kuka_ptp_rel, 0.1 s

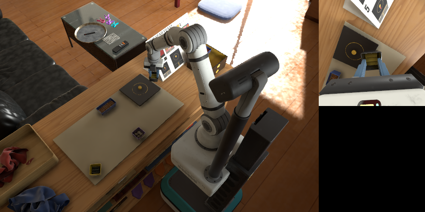R joints 9 29 107 0 44 44, 564 -77 173, 0 0 -100, -80 -60 -1, 34. Torso joints 494. Base. Camera -212 643 1308, 42 -41 -81, -70 -71 0

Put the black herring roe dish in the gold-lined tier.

PTP_REL {A1 2.66, A2 -0.20, A3 0.32, A4 -0.03, A5 -0.67, A6 -0.62}
GRIP(37.8)
